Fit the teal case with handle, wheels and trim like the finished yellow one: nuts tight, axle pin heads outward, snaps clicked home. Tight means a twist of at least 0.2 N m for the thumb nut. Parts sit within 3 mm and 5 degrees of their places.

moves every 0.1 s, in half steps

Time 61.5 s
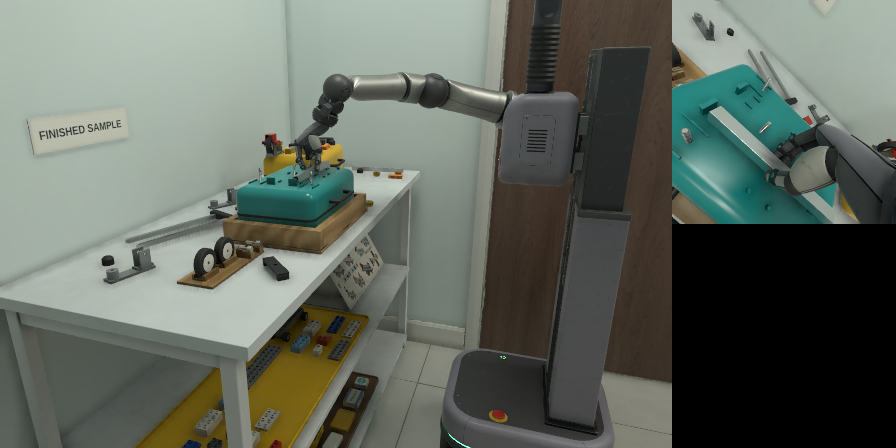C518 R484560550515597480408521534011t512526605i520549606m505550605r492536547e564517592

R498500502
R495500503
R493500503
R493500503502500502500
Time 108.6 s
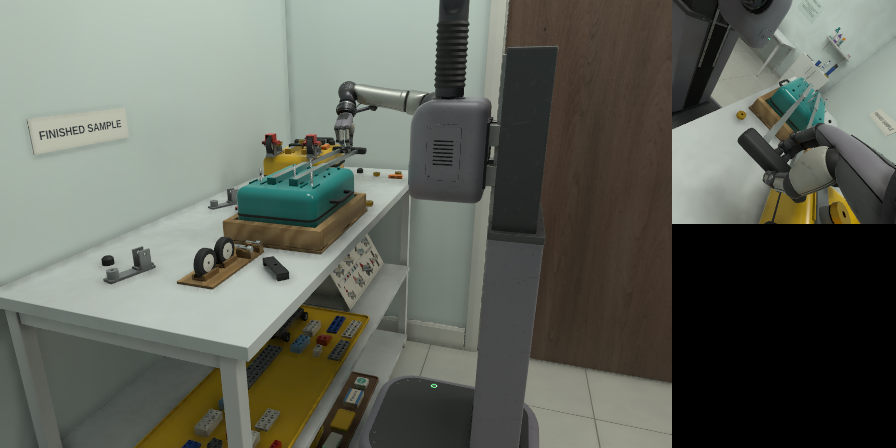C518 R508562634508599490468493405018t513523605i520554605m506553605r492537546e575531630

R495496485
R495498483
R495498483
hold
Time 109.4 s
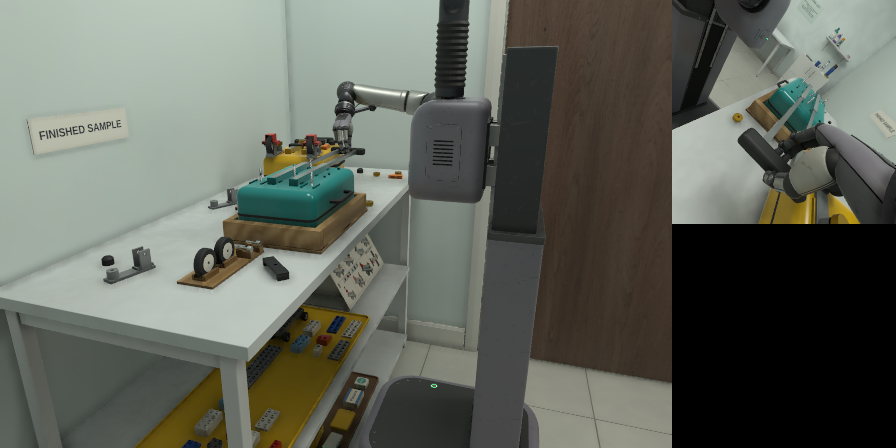C518 R507562630508599490468493406018t513523605i520554605m506553605r492537546e575531630

hold
Rt499516495i500493498m499488494
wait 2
R499498496
R497498491
R496498487
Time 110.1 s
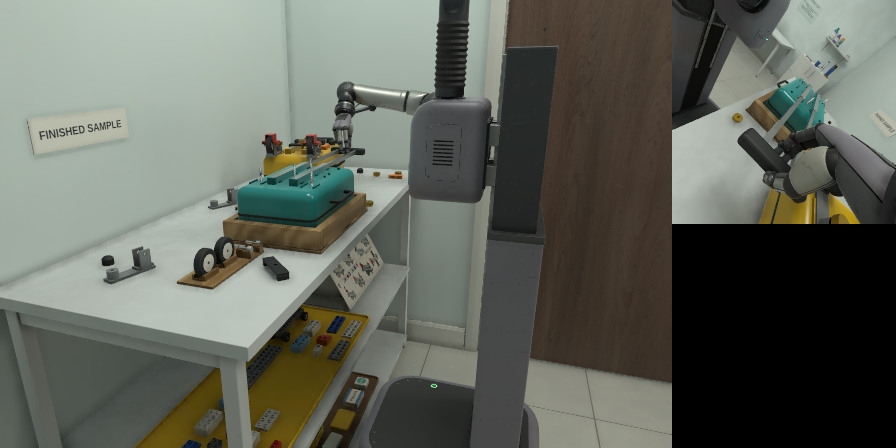C518 R507562630509599489468493406018t513523605i521554605m505553605r492537546e575531630

R495496485
R495496483
R495496483
R495498483
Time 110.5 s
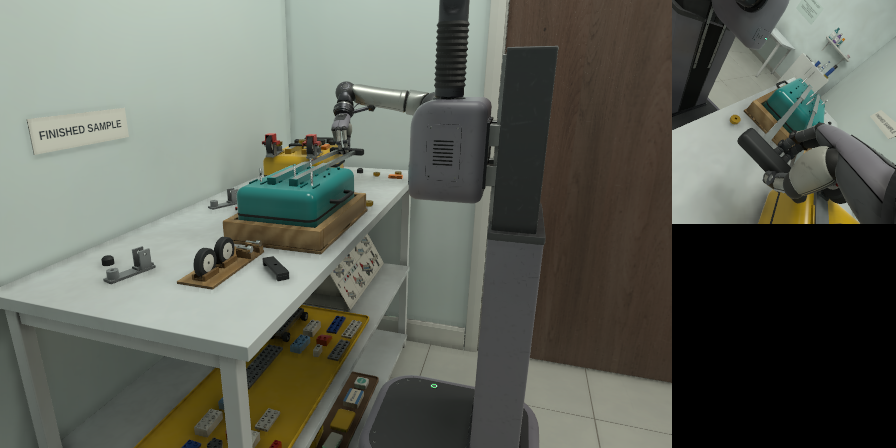C518 R506562628509599490468493405018t513523605i521554605m505553605r492537546e575531630

R495498483
R495498483
R495498483
R494498487
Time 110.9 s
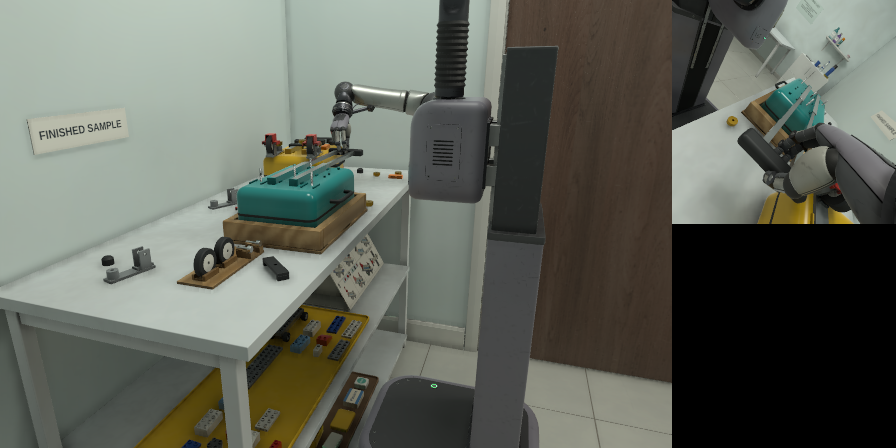C518 R505562625509599490468493406018t513523605i521554605m505553605r492537546e575531630

hold
hold
R501498496
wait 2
R500496498
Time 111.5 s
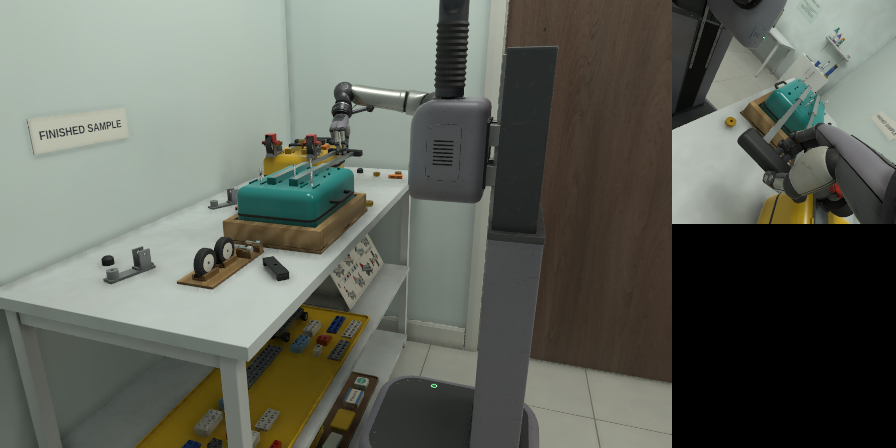C518 R505562625509599489468493406018t513523605i521554605m505553605r492537546e575531630

hold
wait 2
R494482491504498499500
R487466483509496496500e477496502
R481454470513494494500
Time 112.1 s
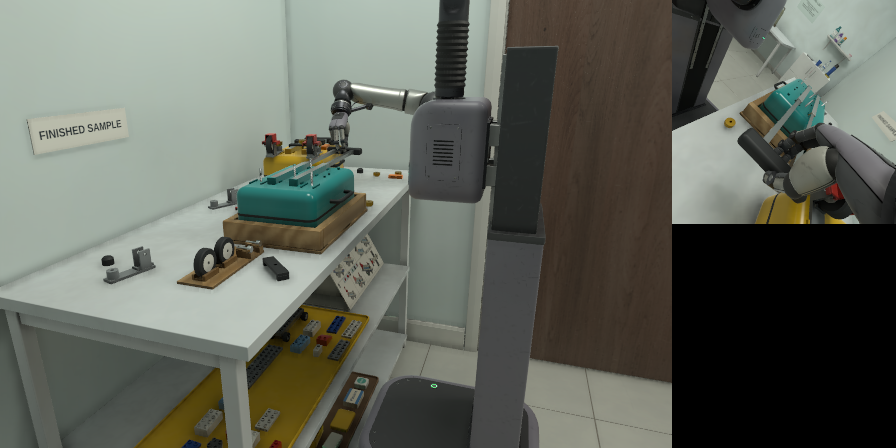C518 R504561624509599491468494405018t513523605i521554605m505553605r492537546e574530630

R478454462513496494500
R480458454511498496500
R481466448509498497500
R483486450t500516496
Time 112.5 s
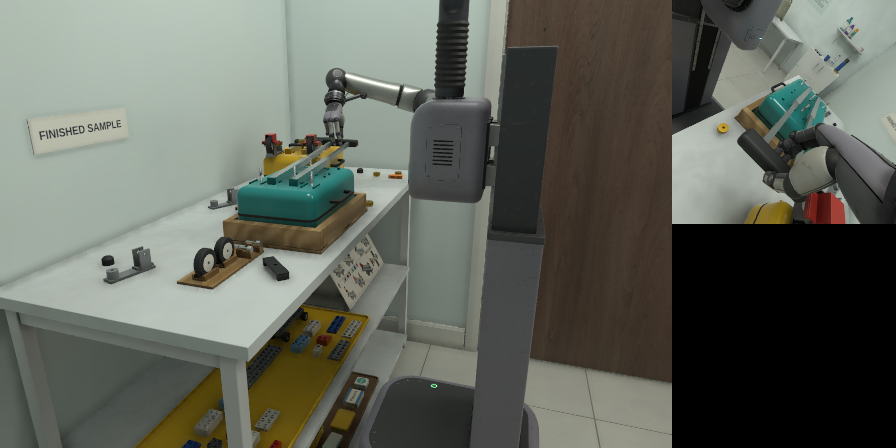C518 R501553617513599499470503405018t513523605i521554605m505553605r492537546e569528630

R484510454498500502500
R487526461491500503500
R488534463487500504500
R488538463485500505500
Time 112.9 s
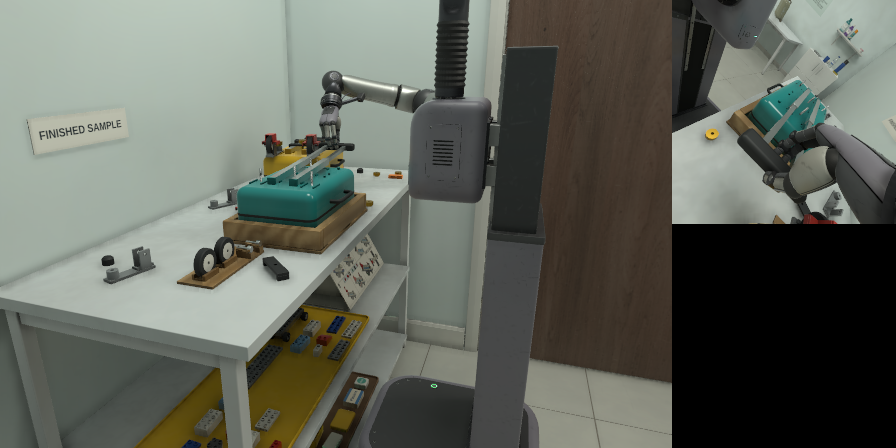C518 R498555611512599497471501404018t513523605i521554605m505553605r492537546e568528630

R488538463485500505500
R489530461
R489516459
R487506457498500502500
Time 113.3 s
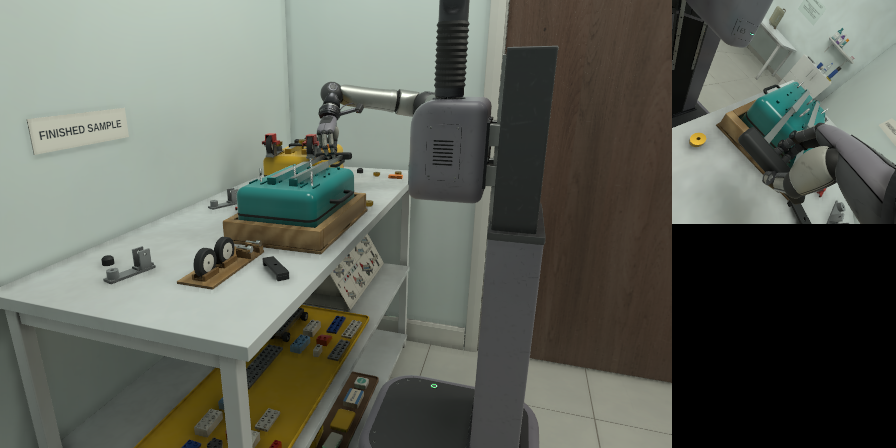C518 R496562604510599490471493405018t513523605i521554605m505553605r492537546e568530630

R485500457
R485500457
R486500455
R486500455
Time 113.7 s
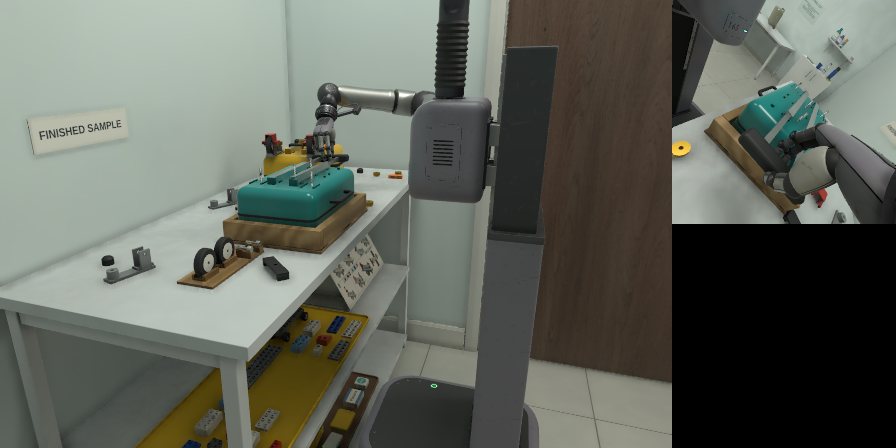C518 R494562599509599490471493405018t513522605i521554605m505552605r492537546e566529630

R486500455
R492500464
R498500475
R496500487
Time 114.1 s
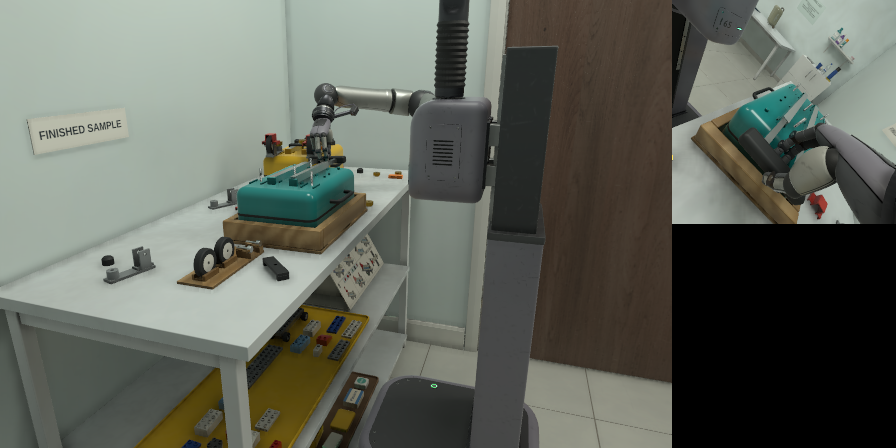C518 R492562592509599490471493405018t513522605i521553605m505552605r492537546e564529630

R491500492
R496498491
R504498491
R501498494
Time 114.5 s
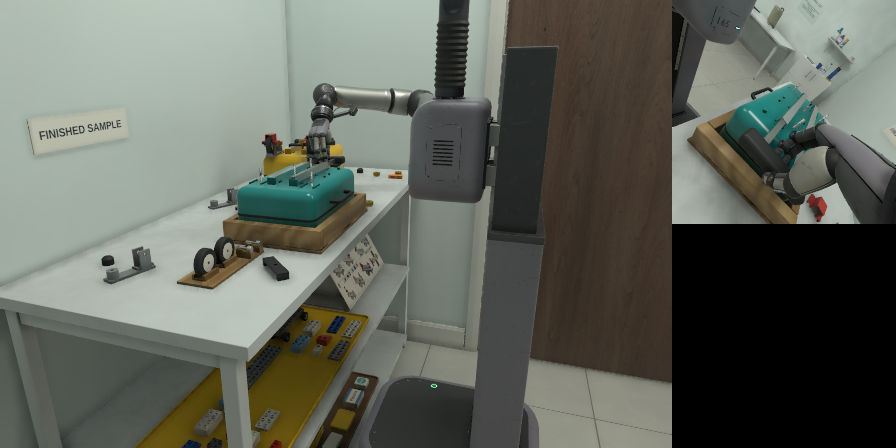C518 R491562591509599490471493405018t513522605i521553605m505552605r492537546e563529630

R494498497t501518495i499495499
R497498493
R504498491
R499498492
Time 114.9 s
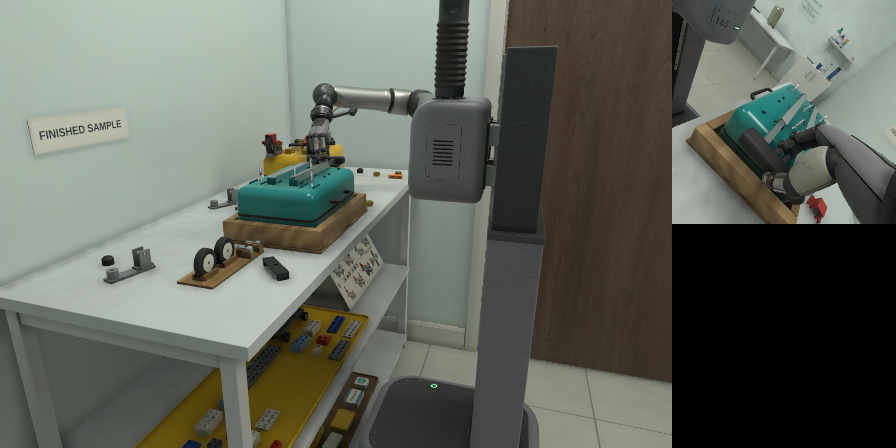C518 R491562590509599490471493405018t513522605i520553605m505552605r492537546e563528630

R493498495
R496498491
R504498491
R501498492
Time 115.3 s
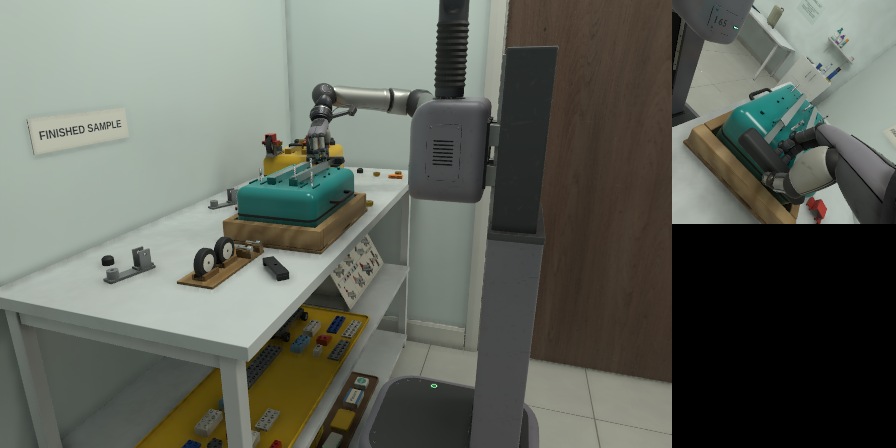C518 R490562589509599490471493405018t513522605i520553605m505552605r492537546e563528630

R495498495e490508500
R493498495e492508501
R497498491
R500498490
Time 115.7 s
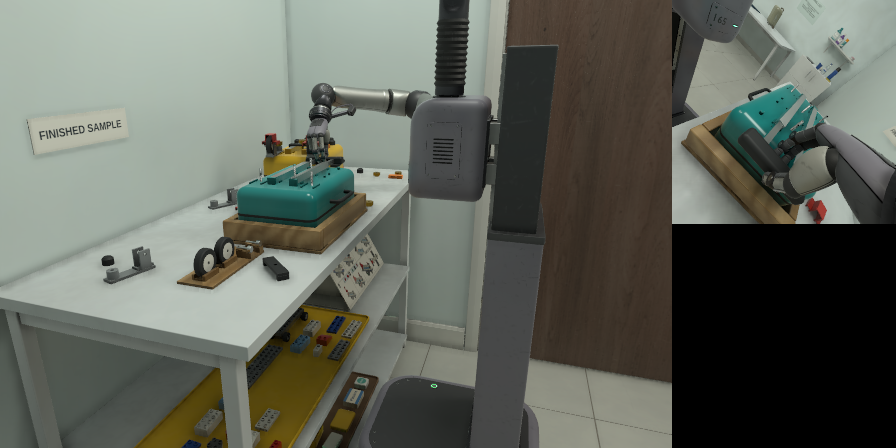C518 R490562589510599490471493405018t513522605i520553605m505552605r492537546e562529630

R499498486500500500500
R499498486
R497498485
hold
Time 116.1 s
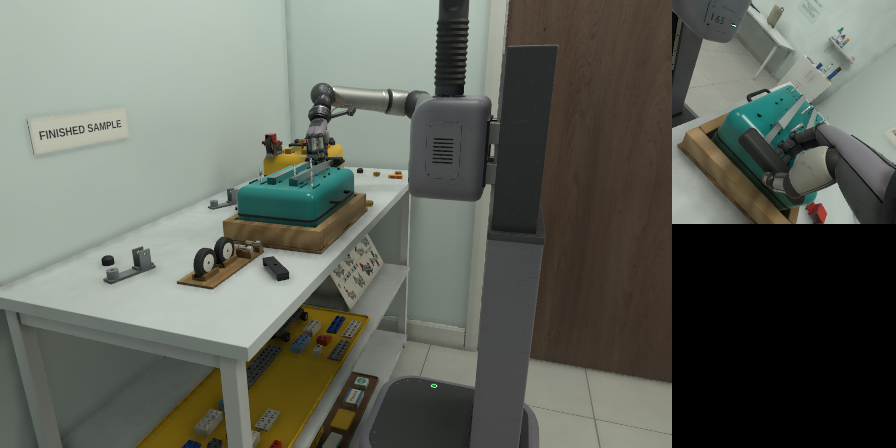C518 R490562587510599490471493405018t513522605i520553605m505552605r492537546e561529630

hold
hold
Rm500491496
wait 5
R501498496
hold
hold
hold
R501498496500500500500t500511497i499497499m499495497
Rt500502500i500499500m500499500
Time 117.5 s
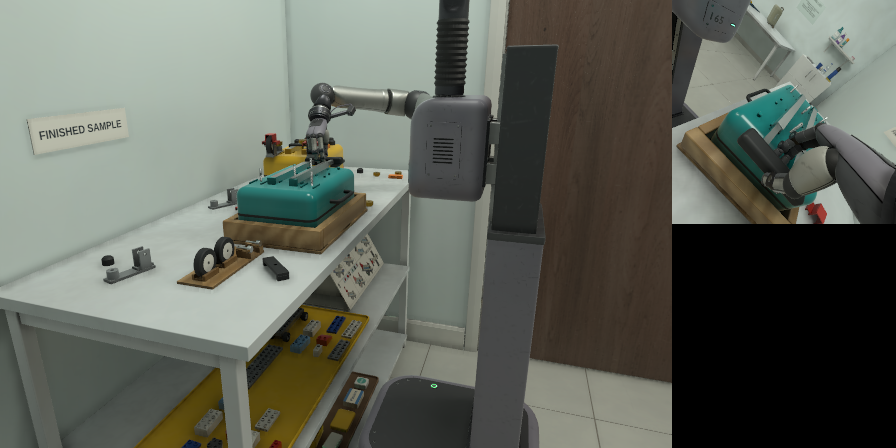C518 R490561587510599490471493405019t513521605i520553605m505552605r492537546e561529630

Rt500499500i500501500m500501500
Rt500498500i500503500m500503500
Rt500497500i500504500m500504500
Rt500496499i500507500m500507500r500499501
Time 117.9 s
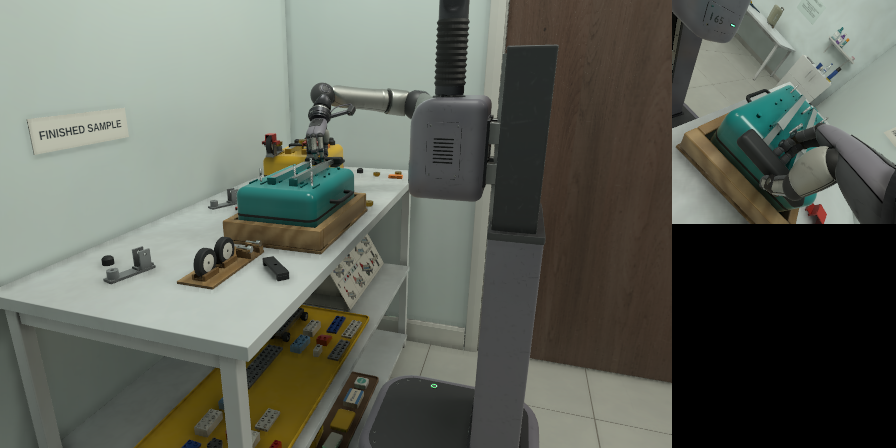C518 R490561587510599490471493405026t513517605i520556605m506555605r492537546e561529630

Rt500496499i500506500m500507500r500498505
Rt500499499r500497505
Ri500502500r500498505
Rt500502500m500502500r500500504
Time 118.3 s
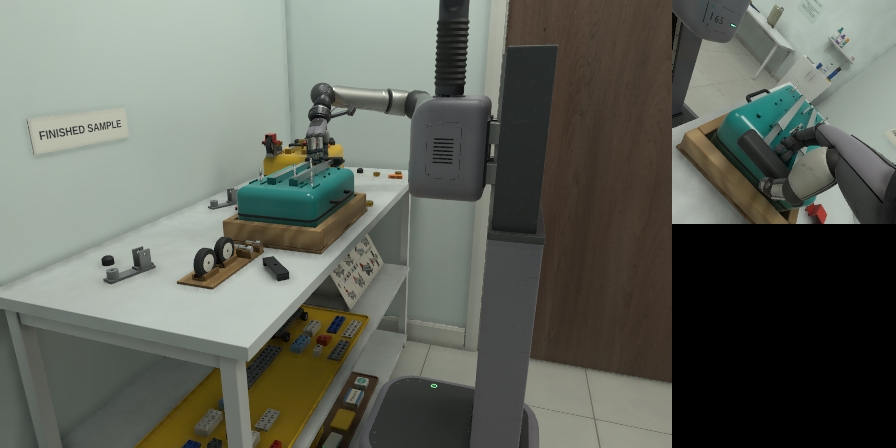C518 R490561587510599490471493405033t513515604i520561605m506561605r492533552e561529630

Rr500500503
Rr500500502
hold
Rr500500501
hold
Rt499500500
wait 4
R499480496502500500500
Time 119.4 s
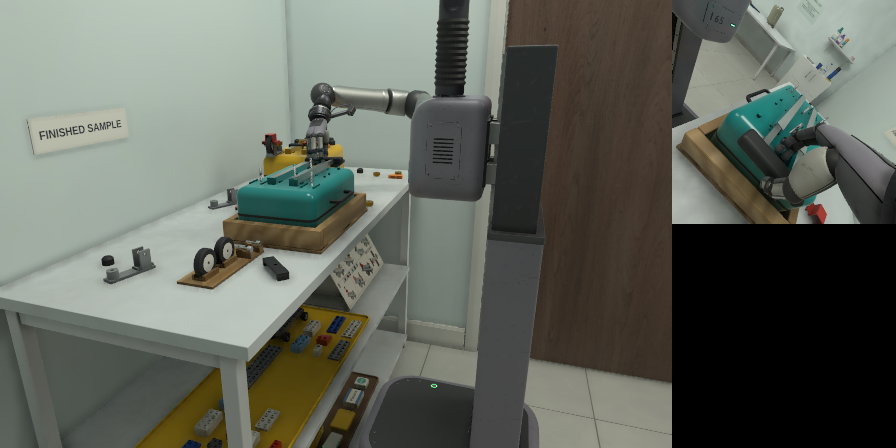C518 R490561587510599490471493405033t512516605i520562605m506563605r492534555e561529630

R501462486
R500458457504496503500
R501468425505494505500
R502482399507490507500
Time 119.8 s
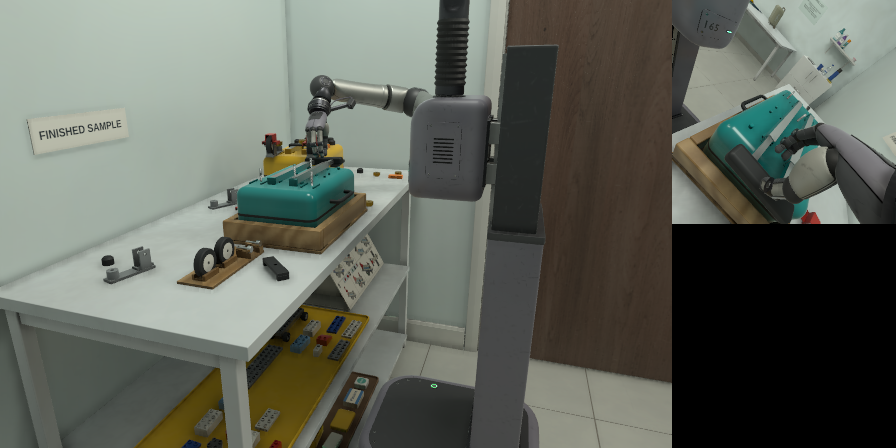C518 R490556581508599492473494404033t512516605i520562605m506563605r492534555e559527629

R503490385509490508500
R503496381508488510500
R504500379508488510500e440484481
R505502383506490509500
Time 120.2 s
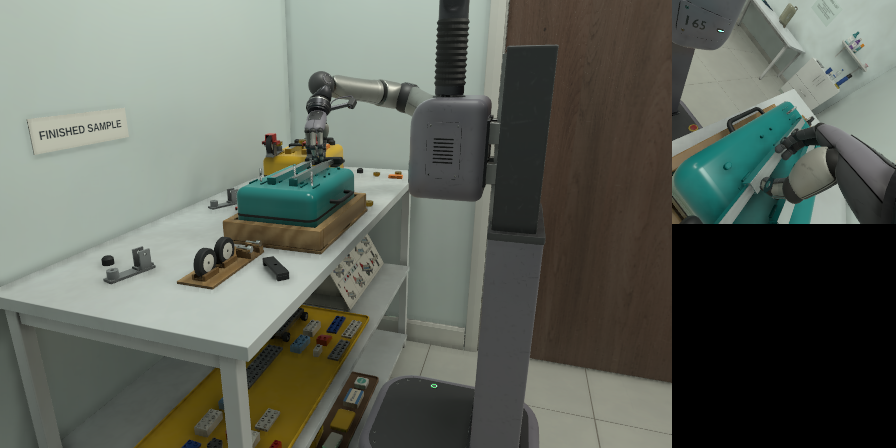C518 R490555563504600497479498402033t512516605i520562605m506563605r492534555e551523627

R503506395507490507500
R502516423
R500528455503496505500
R499534482
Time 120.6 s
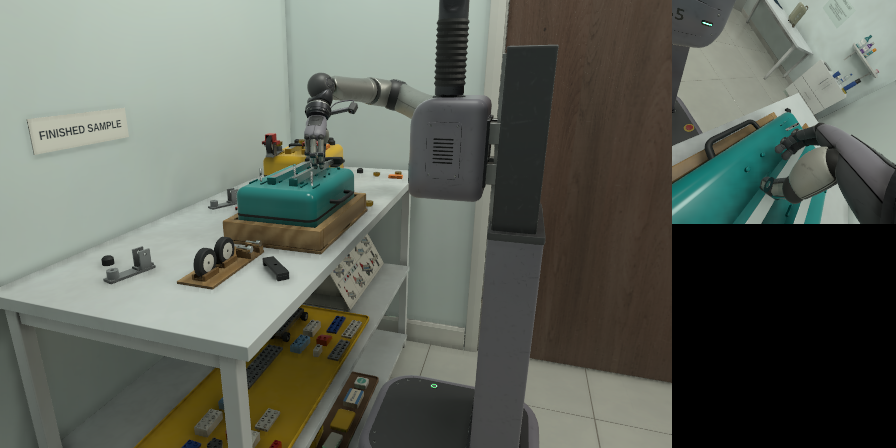C518 R490557549501600501483501401033t512516605i520562605m506563605r492534555e543521624

R501534494
R500524498
hold
hold
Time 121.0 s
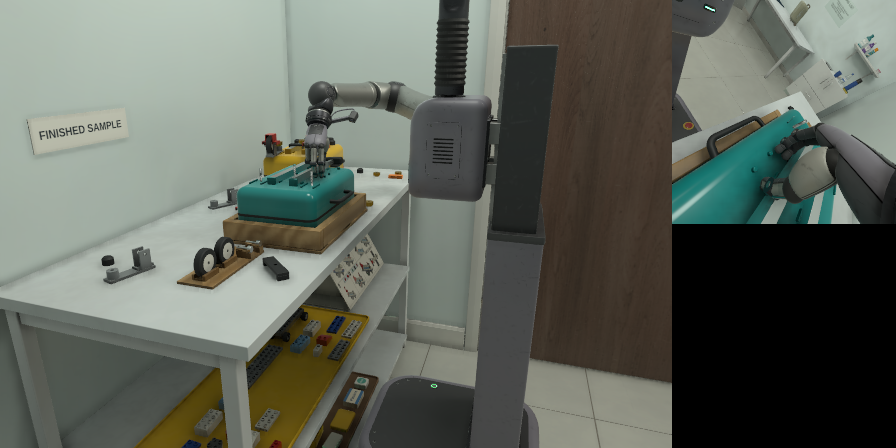C518 R490562548500600501484501401033t512516605i520562605m506563605r492534555e543522624

hold
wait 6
R501498496503502509500
R501498496505504517500
R503498494508506526500
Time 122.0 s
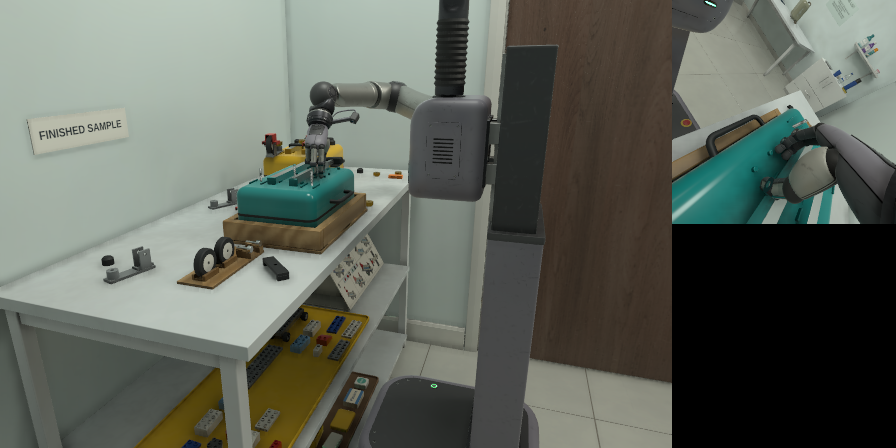C518 R490562548497600501483501401033t512516605i520562605m506563605r492534555e544522624

R503498496510506526500
R500500498507504519500i500501500
R496500499
R494502501501502504500
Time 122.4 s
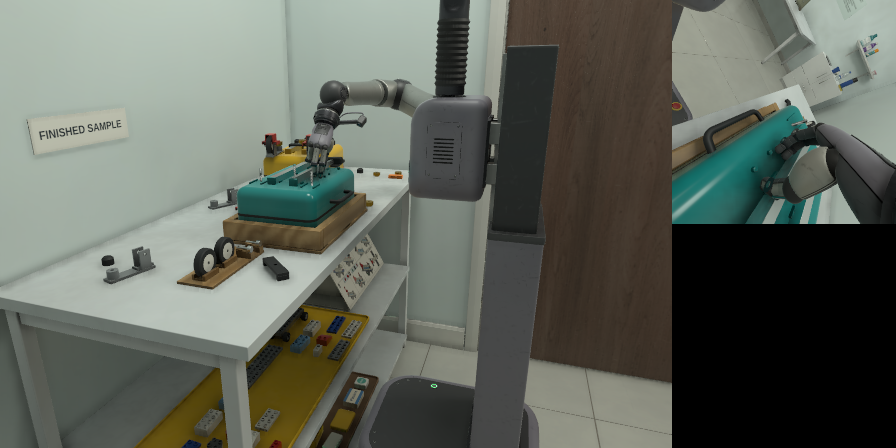C518 R490562548484599506480502402033t512516605i520562605m506563605r492534555e546521625

R492502501
Ri499501501
hold
R496502499
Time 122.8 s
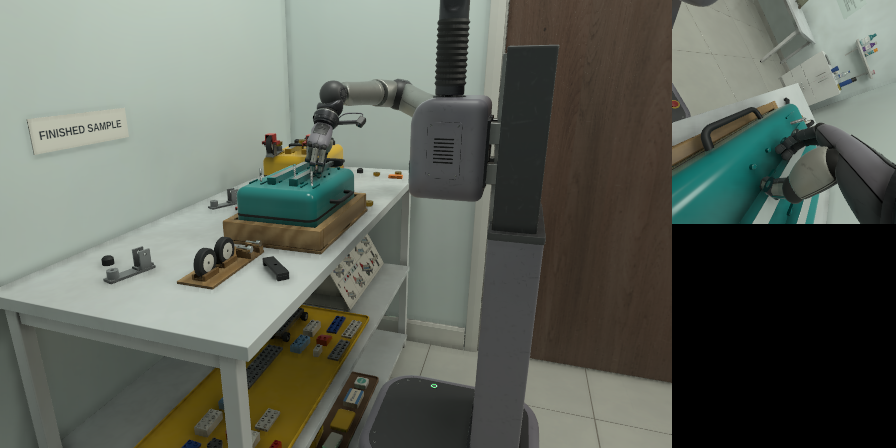C518 R489561548483598506479502402033t513516605i520562605m506563605r492534555e546521625

Re496508499
R500502498m500500501
R502502498i500501500
R505502497
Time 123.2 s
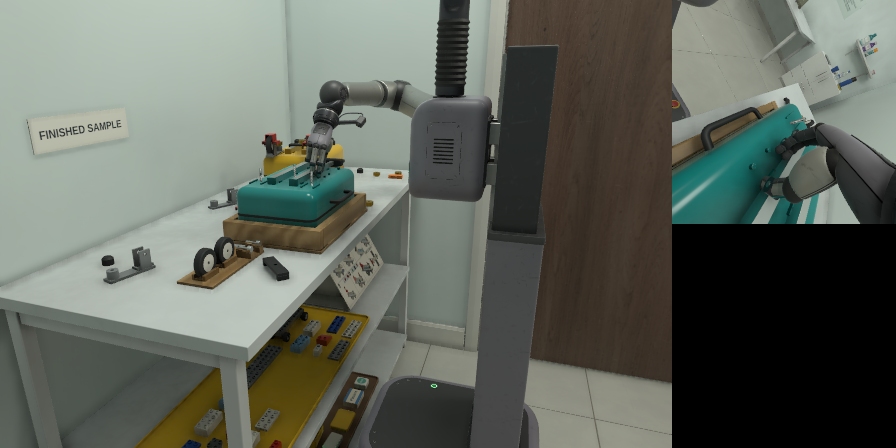C518 R489561548483598506479502402033t513516605i519562606m506563605r492534555e546522625

R507502495i501501500
hold
hold
hold
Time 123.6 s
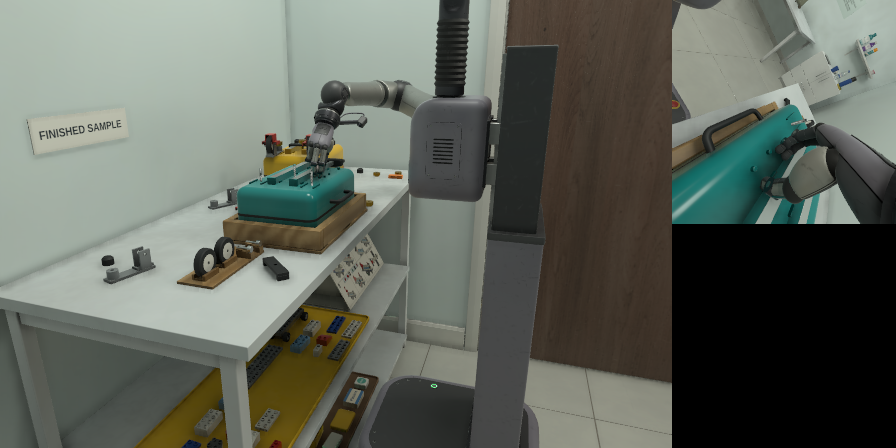C518 R490561548483598506479502402033t512516605i520562605m506563606r492534555e547522625

hold
hold
Ri501501500
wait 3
R500476498t500496500i501506500m500504500
R500450498i501507500
R501430496i500505500
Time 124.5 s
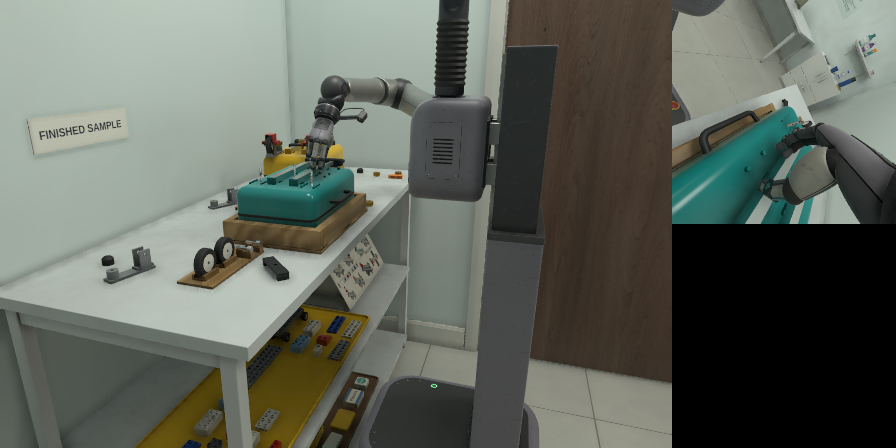C518 R490557548483598506479502402041t512513605i521568605m506566606r492534555e547520625

R501428496i499500500
R500446498
hold
hold
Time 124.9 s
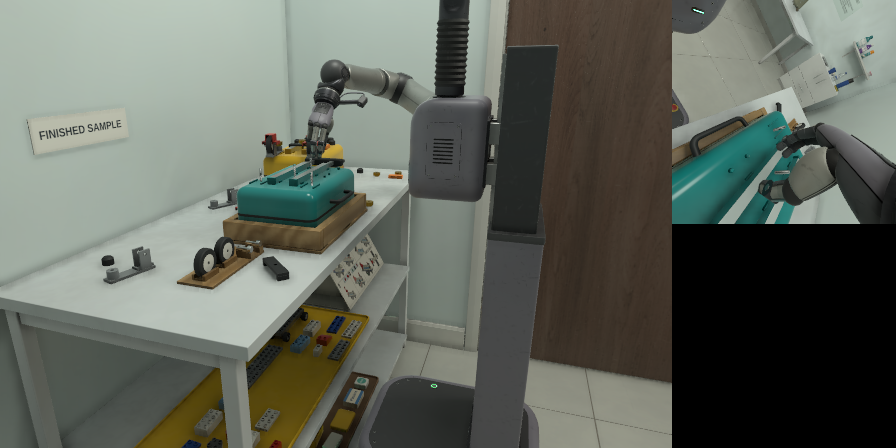C518 R490549548483598506479502402041t512513605i520567605m506567606r492534555e547516624

hold
hold
hold
B497507500
B493520500
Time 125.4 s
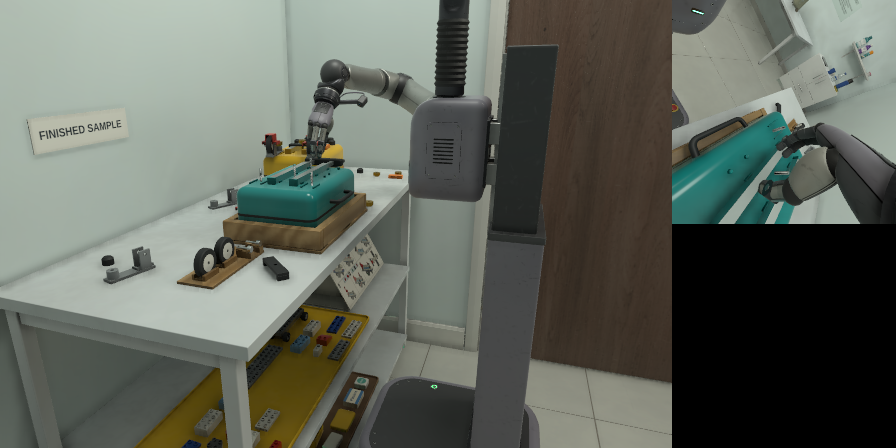C518 R490549547484598505479502402041t512513605i520567605m506567606r492534555e547516623

B488534500
B485545500
B482552500
B481555500
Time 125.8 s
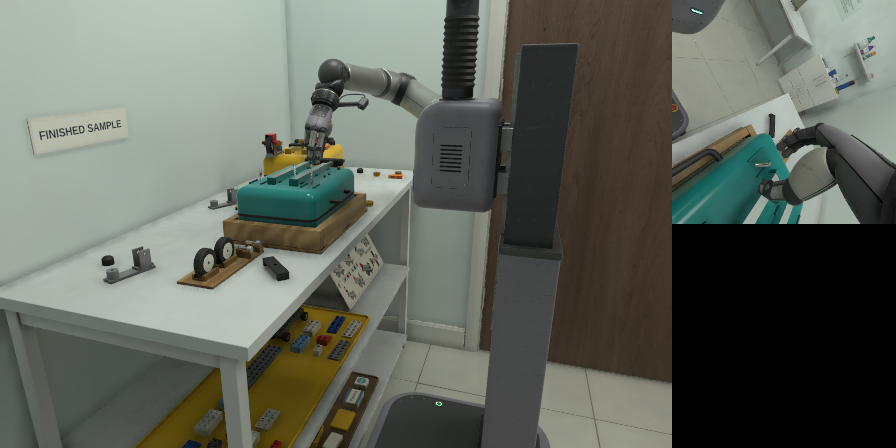C518 R490549525484598506479503402041t512513605i520567605m506567606r492534555e546516604

B481554500
B483550500
B486541500
B490529500
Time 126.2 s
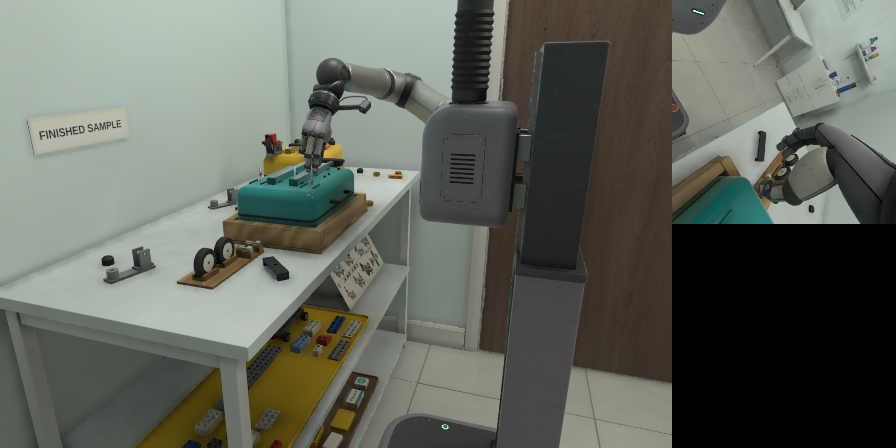C518 R490549502484598506479503402041t512513605i520567605m506567606r492534555e546516581

B494516500
hold
hold
hold
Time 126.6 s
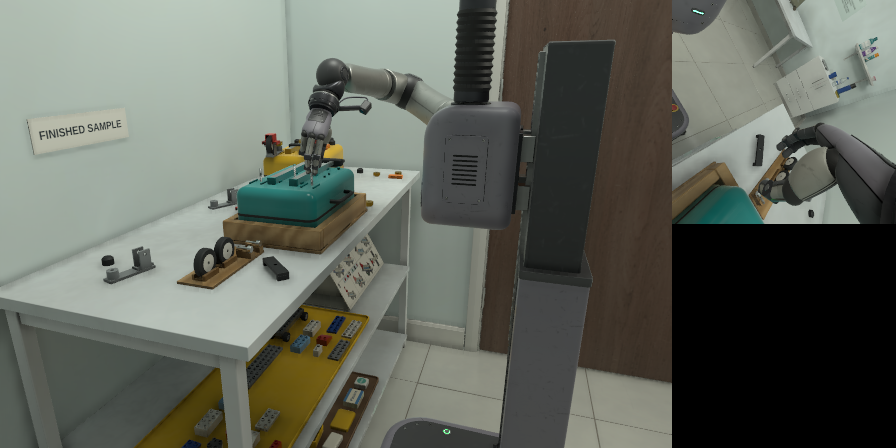C518 R490549501484598506479502402041t512513605i520567605m506567606r492534555e547516577

hold
hold
hold
hold
R490514486498512498500
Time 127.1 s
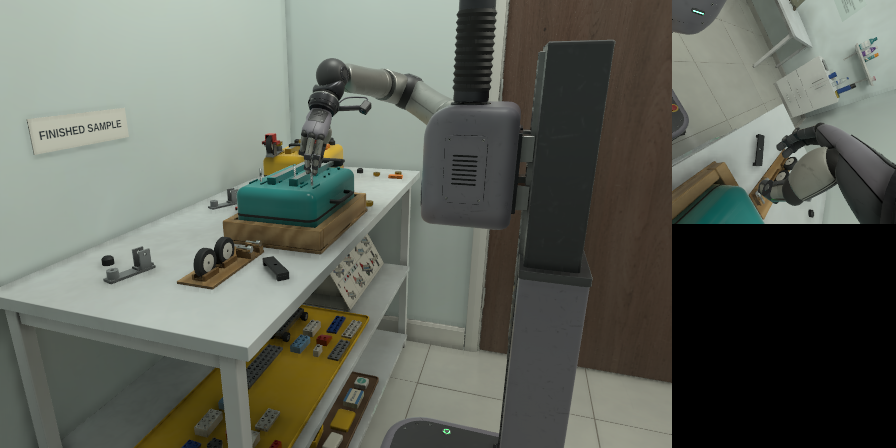C518 R490549501484598506479502402041t512513605i520567605m506567606r492534555e547516577

R479532470499526496500
R463558449497546491500
R447580432494564489500e430482461
R436598417490580488500e407482441
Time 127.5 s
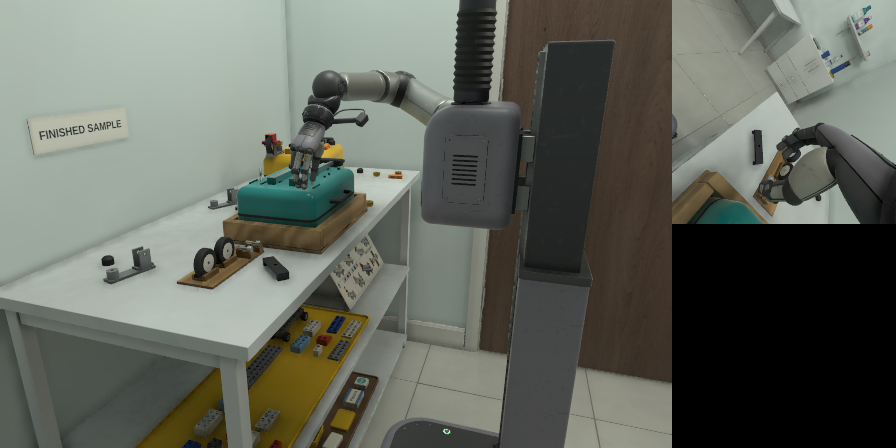C518 R485557494489599508458503409041t512513605i520567605m506567606r492534555e540514573

R431606408488588490500e392488424
R435602411487584492500e391500415
R442592418487574494500e401518419
R455572437488558498500
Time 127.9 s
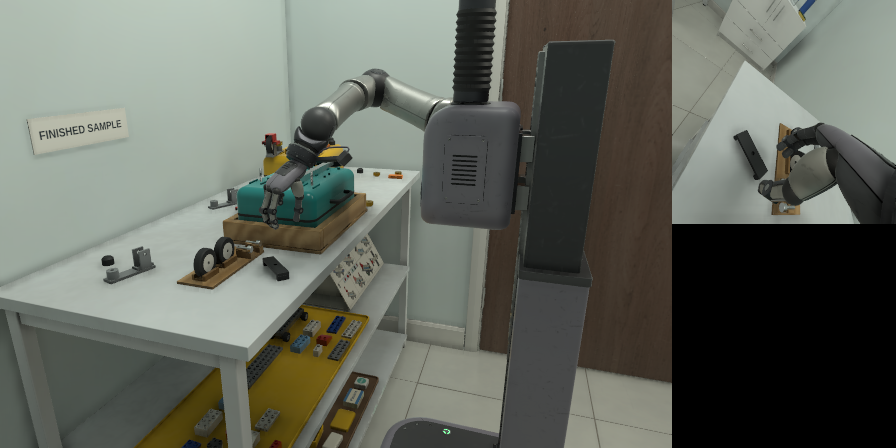C518 R474574480499600504422502438041t512513605i520567605m506567606r492534555e522513561

R466554453492544499500
R481530472496528501500
R490514486
hold
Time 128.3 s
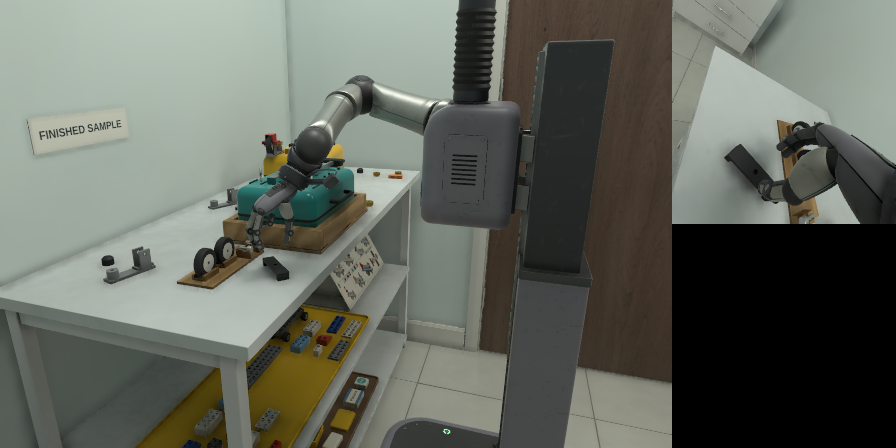C518 R470581474500600501411500454041t512513605i520567605m506567606r492534555e515517554

hold
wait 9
R502500500
hold
hold
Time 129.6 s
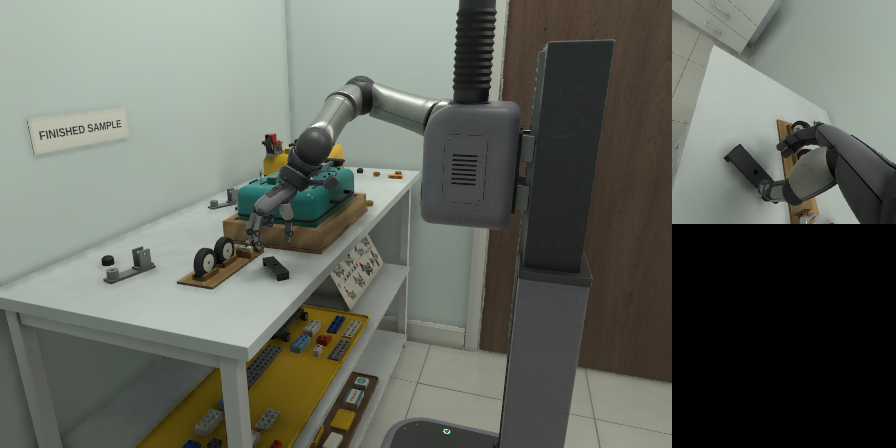C518 R470581474500600500411500455041t512513605i520567605m506567606r492534555e515517554

R500500500
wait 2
R500526500
R500550500t500504500i500496500m500495500
R500566500t500505500i500495500m500494500
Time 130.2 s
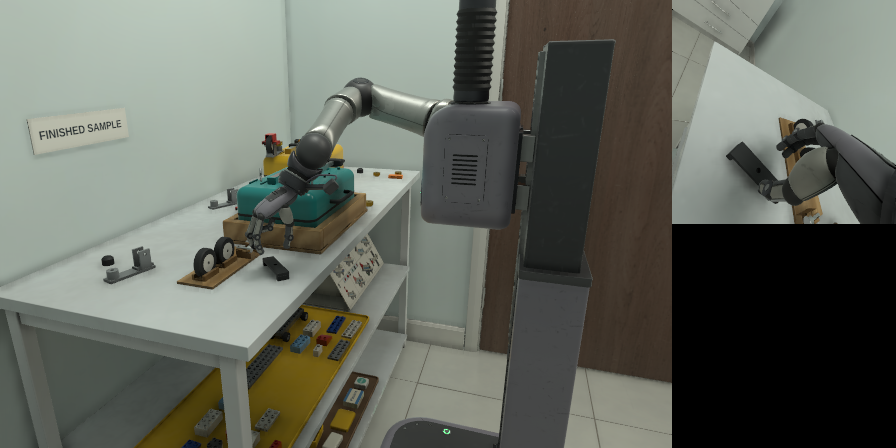C518 R470584475500600500411500455040t512513605i520566605m506565606r492534555e515519554

R500564500t500505500i500495500m500494500
R502544498500498500500t500505500i500495500m500494500
R502524498t500504500i500495500m500494500
Rt500504500i500495500m500494500
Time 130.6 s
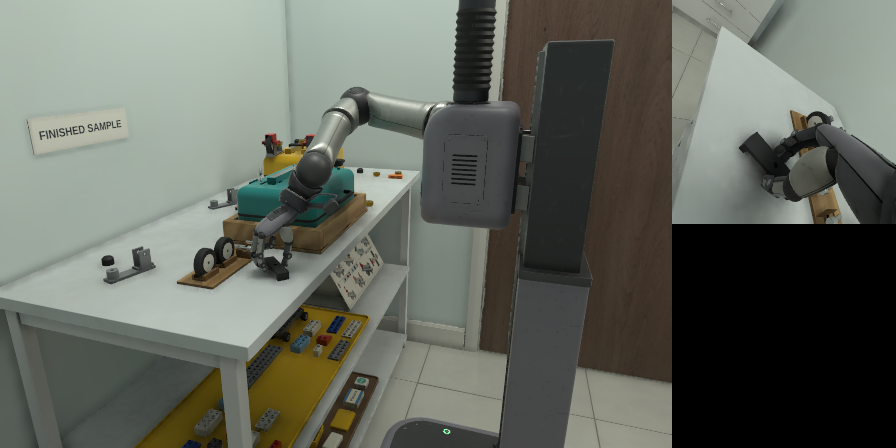C518 R470592475500600500411500454028t512519605i520560605m506558606r492534555e513523553

Rt500504500i500495500m500494500
Rt500505500i500495500
Rt500500499i500494500m500499499
Rt500503499i500499499m499497498
